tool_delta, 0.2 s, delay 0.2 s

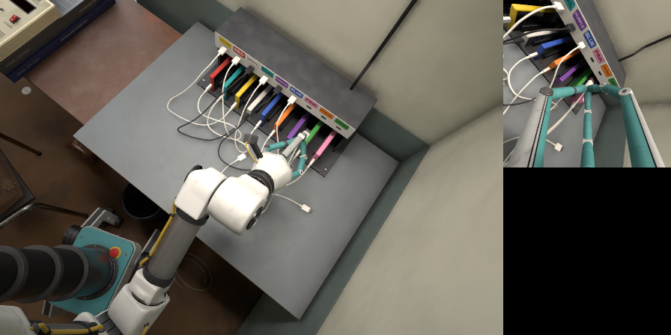R 175 682 292, 53 53 66, 84 -42 -35, 0, tips 0 -7 199, 5 3 198, -6 5 199. Base. Camera 841, 8 95 31, 100 -8 0

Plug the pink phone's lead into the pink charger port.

R538477537500501500499t500504499i499499500m505496498 B500500500
